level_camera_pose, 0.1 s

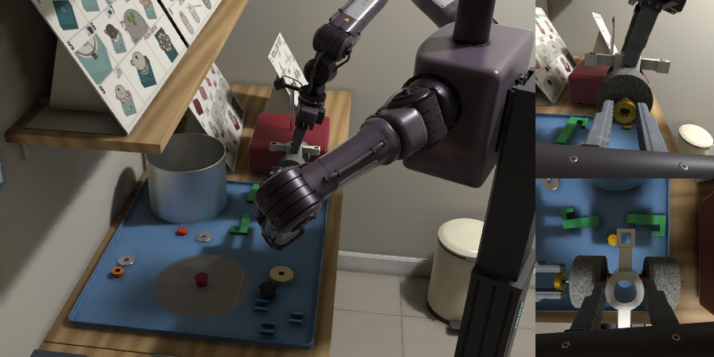R 76 812 1487, -27 96 -3, 8 5 100, 41. L 56 855 1388, 18 8 98, 98 0 -18, 25. Base. Camera 1008, 0 52 85, 100 -1 0
R519703622473596497508505600041 L514714597518508598598500482025 B500500500

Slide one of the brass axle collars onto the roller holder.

R519702622473596497508506600031 L515714599518508598598500482000
